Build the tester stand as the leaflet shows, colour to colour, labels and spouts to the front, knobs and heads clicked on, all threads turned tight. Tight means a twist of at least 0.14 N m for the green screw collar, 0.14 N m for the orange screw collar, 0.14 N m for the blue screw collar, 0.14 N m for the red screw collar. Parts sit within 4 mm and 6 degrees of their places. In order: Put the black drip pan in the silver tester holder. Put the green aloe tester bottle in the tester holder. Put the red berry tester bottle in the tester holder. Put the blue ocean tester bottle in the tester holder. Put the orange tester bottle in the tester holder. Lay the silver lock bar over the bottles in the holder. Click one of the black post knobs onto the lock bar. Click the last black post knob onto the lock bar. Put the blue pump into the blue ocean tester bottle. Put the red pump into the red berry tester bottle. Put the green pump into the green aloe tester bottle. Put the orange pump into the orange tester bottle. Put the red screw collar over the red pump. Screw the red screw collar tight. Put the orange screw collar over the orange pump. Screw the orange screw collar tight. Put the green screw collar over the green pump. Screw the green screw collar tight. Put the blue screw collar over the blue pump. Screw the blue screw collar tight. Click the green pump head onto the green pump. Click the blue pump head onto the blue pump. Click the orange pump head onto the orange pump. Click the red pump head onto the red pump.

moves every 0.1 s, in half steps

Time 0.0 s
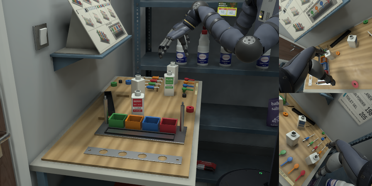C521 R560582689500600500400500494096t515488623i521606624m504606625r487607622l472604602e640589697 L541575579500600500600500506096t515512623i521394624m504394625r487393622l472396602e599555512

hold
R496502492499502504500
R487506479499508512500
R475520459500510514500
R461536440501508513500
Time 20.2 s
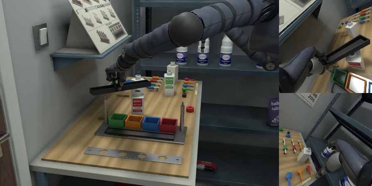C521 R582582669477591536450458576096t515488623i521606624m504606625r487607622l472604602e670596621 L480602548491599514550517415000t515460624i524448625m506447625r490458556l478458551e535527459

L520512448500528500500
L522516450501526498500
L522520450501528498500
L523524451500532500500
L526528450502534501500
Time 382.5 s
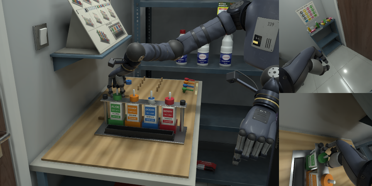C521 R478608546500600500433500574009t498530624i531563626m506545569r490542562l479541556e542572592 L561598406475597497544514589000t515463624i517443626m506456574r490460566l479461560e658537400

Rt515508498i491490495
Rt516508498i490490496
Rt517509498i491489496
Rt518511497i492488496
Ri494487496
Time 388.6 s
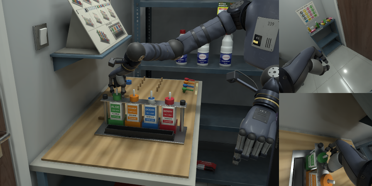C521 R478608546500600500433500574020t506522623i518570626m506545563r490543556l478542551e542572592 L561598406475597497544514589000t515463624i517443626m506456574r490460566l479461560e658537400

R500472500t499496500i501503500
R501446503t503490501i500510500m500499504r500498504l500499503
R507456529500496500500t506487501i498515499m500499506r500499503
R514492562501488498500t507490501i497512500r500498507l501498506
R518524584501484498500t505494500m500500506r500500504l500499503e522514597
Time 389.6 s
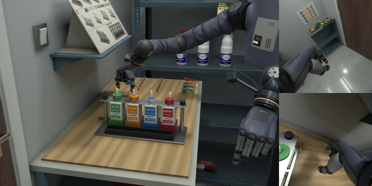C521 R486613580500600500418500558042t515508624i515585626m506544574r490542565l478540558e553573628 L561598406475597497544514589000t515463624i517443626m506456574r490460566l479461560e658537401

R517532600498486499500r500499501
R513526603500488500500r500499501
R510522603500488500500l501500501
R510518603500488500500e551446575
R509512605500488500500
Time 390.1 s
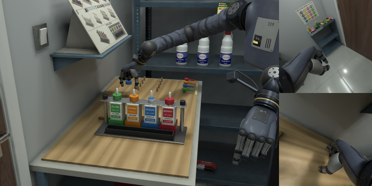C521 R489620609500600500412500547042t515508624i515585626m506544574r490541566l479539560e568564651 L561598406475597497544514589000t515463624i517443626m506456574r490460566l479461560e658537401

R507508605500488500500
R504508606500490500500
R504508606500492500500
R502510605500492500500
R499510605500490500500
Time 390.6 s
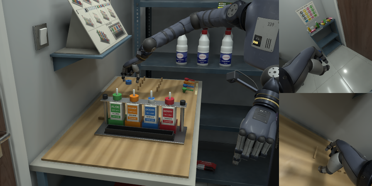C521 R490622638500600500408500539042t515508624i515585626m506544574r490541566l479539560e580548663 L561598406475597497544514589000t515463624i517443626m506456574r490460566l479461560e658537400

R498512604500490500500
R495514605499492502500
R493516604499494502500
R491516604500494500500
R489520603500494500500
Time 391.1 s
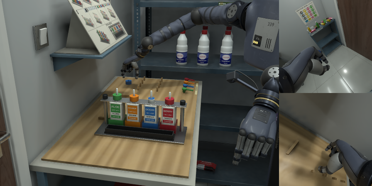C521 R488627667500600500405500532042t515508624i515585626m506544574r490541566l479539560e583542665 L561598406475597497544514589000t515463624i517443626m506456574r490460566l479461560e658537400

R487522602502492501500
R488522598502490501500
R488522590502490501500
R492524567502490501500
R496526538500490500500
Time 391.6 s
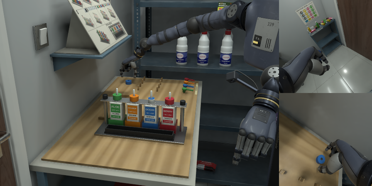C521 R485633690500600499403500523042t515508624i515585626m506544574r490541566l479539560e579554661 L561598406475597497544514589000t515463624i517443626m506456574r490460566l479461560e658537400

R499516516
R501506503503498499500
hold
hold
hold
hold
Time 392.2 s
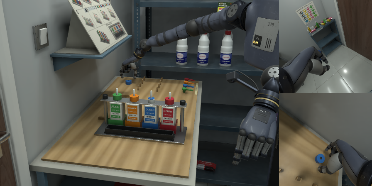C521 R485635691500600500402500522042t515508624i515585626m506544574r490541566l479539560e577557659 L561598406475597497544514589000t515463624i517443626m506456574r490460566l479461560e658537401

R500514500t500505500i500496500
R501528498
R501532498t500505500i500496500
R500526500t500504500i500495500
R500516500t500504500i500495500
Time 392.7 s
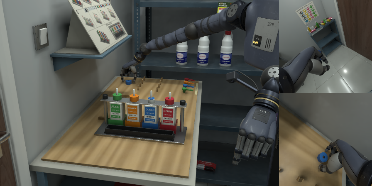C521 R485641690500600500402500522034t515513624i515581626m506544574r490541566l479539560e575562657 L561598406475597497544514589000t515463624i517443626m506456574r490460566l479461560e658537401

R500506500i500495500
Rt500504500i500495500
R500500500t500504500i500495500
Rt500504500i500494500
Rt500504500i500494500
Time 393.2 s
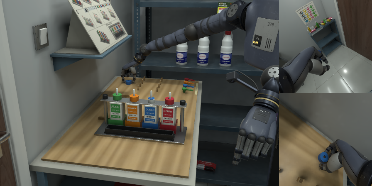C521 R485642690500600500402500522024t515519624i515573626m506544574r490541566l479539560e575562656 L561598406475597497544514589000t515463624i517443626m506456574r490460566l479461560e658537401

Rt500504500i500494500
Rt500504500i500494500
Rt500503500i500496499
Rt501508499i501491498m500500498r500500498l500500498
Rt501514497i502486496m500500497r500500497
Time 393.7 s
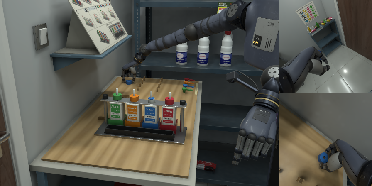C521 R485642690500600500402500522021t515520625i515569626m506544574r490541566l479539559e575562656 L561598406475597497544514589000t515463624i517443626m506456574r490460566l479461560e658537401

Rt501515497l501500497
Rt501516497i502485496m500500497r500500497
Rm500500497r500500497l501500498
R501496498m500500497l500500498
R502484487500492500500m500500497r500500497l500500498
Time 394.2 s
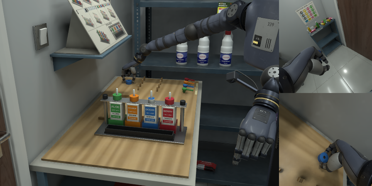C521 R485641690500600500402500521020t515521625i515568626m507544568r490540561l479540555e575562656 L561598406475597497544514589000t515463624i517443626m506456574r490460566l479461560e658537401

R506472470502482501500
R512466450500474500500m500500497r500501497l500501498
R517464432498468499500
R516466422500464500500m500500497r500501498l500501498
R516470419500464500500
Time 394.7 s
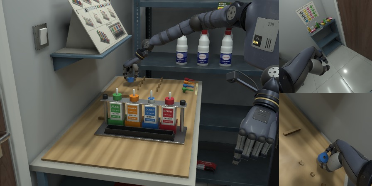C521 R488632673499600501400500493020t515521625i515568626m507544564r490541558l479541553e582551664 L561598406475597497544514589000t515463624i517443626m506456574r490460566l479461560e658537401

R517470417498464499500m500501498r499501498l500501498
R517470417498464499500
R517470417498462499500
R517470417498462499500
R516470415498464499500
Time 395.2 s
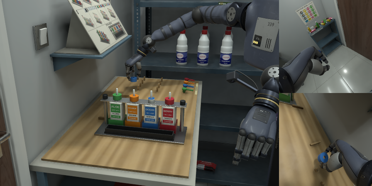C521 R493624651500600501409500459020t515521625i515568626m507545563r490542556l478542551e585541666 L561598406475597497544514589000t515463624i517443626m506456574r490460566l479461560e658537401

R514470413497464501500
R514472413499464502500
R517472413500464500500
R516472412498464499500
R514474411498464499500
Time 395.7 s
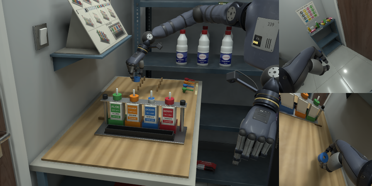C521 R498616626499600501428500431020t515521625i515568626m507545563r490542556l478542551e584540666 L561598406475597497544514589000t515463624i517443626m506456574r490460566l479461560e658537400

R517474410498464499500e488526492
R516474407500464500500e483528489
R516474407500464500500e477536484
R516474407498464499500e473544479
R515472409498464499500
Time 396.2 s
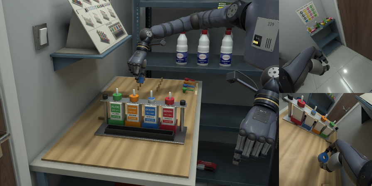C521 R502609601500600500456500410020t515521625i515568626m507545563r490542556l478542551e579549663 L561598406475597497544514589000t515463624i517443626m506456574r490460566l479461560e658537400

R515472409500464500500
R516472407500466500500
R517470406498466499500
R517468406498464499500
R516468407500464500500
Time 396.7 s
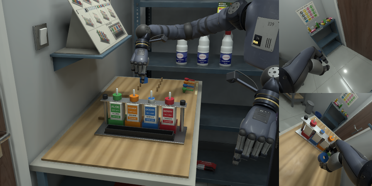C521 R507601575499600500489500401020t515521625i515568626m507545563r490542556l478542551e568561652 L561598406475597497544514589000t515463624i517443626m506456574r490460566l479461560e658537400

R518466408500464500500
R518466408501464498500
R517466410500464500500
R517466413498464499500
R516470419498466499500
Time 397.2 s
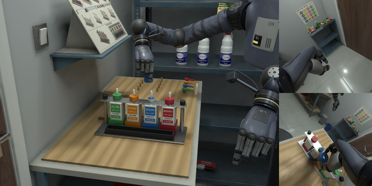C521 R511592551500600500523500403020t515521625i515568626m507545563r490542556l478542551e552566633 L561598406475597497544514589000t515463624i517443626m506456574r490460566l479461560e658537400

R514474425500466500500e454492428
R513480437500464500500
R511486452500466500500
R506496470500474500500
R503504485500482500500
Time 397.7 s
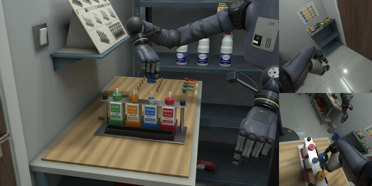C521 R514588537500600500550500413020t515521625i515568626m507545563r490542556l478542551e543565616 L561598406475597497544514589000t515463624i517443626m506456574r490460566l479461560e658537400

hold
R502502501500498500500
hold
hold
hold
R498504499
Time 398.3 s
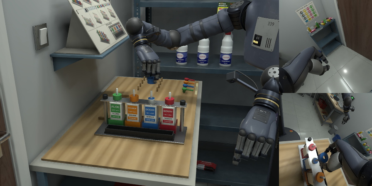C521 R514589537500600500552500415020t515521625i515568626m507545563r490542556l478542551e543565615 L561598406475597497544514589000t515463624i517443626m506456574r490460566l479461560e658537400

R497508498
R498516499
R500526500
R500534500
R500534500
